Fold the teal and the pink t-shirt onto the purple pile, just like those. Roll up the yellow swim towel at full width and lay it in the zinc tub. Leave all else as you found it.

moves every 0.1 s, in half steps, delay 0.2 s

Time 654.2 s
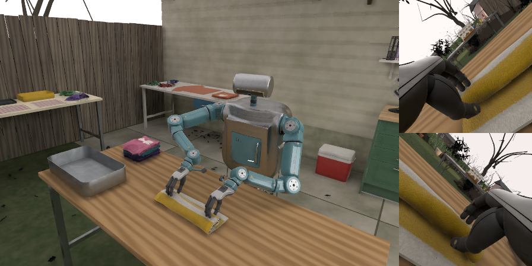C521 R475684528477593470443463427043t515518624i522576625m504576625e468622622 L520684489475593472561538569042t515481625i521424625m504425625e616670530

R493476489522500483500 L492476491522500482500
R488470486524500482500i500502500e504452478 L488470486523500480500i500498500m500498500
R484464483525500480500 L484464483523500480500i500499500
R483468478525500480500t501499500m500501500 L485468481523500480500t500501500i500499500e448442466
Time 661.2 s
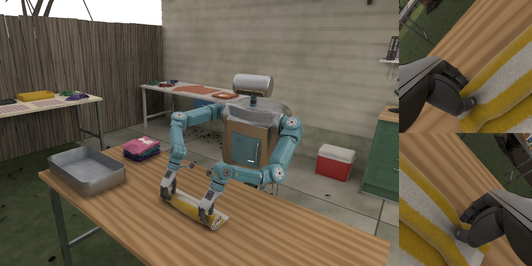C521 R470685522508599510440513421011t517536623i521560625m504563625e475614607 L515685483509599510566487574015t515466623i520437625m504438624e594651520

R484490483481500515500i500493498 L488492484483500516500
R485492481481500515500t500510497 L486492483481500515500
R485492481479500515500 L486492483480498517500
R489494488479500515500 L491494489480500517500
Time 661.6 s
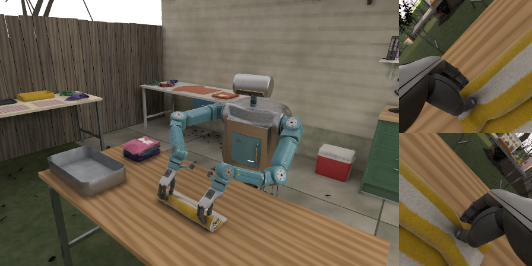C521 R467683518498600498439497421010t517536623i520560625m504562625e474615609 L512683479498600498567502574014t516467623i521437625m504438624e597654520

R495494496481500515500e492504514 L497492497480500517500
R505490506481500515500 L505490506480500517500e534522504
R511488512480500517500i500492497m501495498 L511490512482500518500
R514494517481500515500 L514494517483500516500
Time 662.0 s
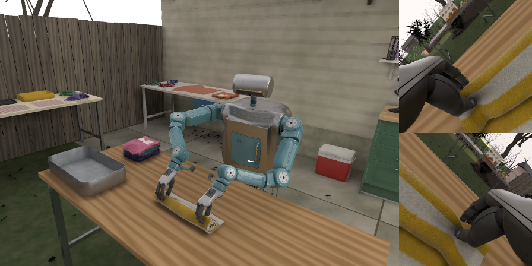C521 R465681516486597482441477423010t517537623i521560625m504562625e472616612 L511681477485597482565523573014t516466623i521437625m504438624e603658521

R515498519481500513500 L517498520483500514500
R518500524481500513500 L518500522483500514500
R521502527484500512500 L522502525485500514500
R522502525486500511500 L523502528488500511500
